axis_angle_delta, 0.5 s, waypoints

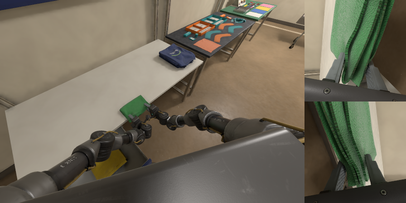R 623 -93 824, 83 46 -31, 27 15 95, 38. L 550 47 820, 80 44 -40, -35 -20 -91, 38. Base. Head -14 54. Camera 120 -18 1603, 56 -14 -81, -25 -97 0

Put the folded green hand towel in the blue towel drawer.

right position: -0.2 -0.2 -0.2; rotation: 0.59 0.36 -0.72 0.1; gripper: 2.6
left position: -0.2 -0.2 0.4; rotation: 0.50 0.86 0.11 0.4; gripper: 2.8
base: 0.0 0.0 0.0
head: -0.1 0.0
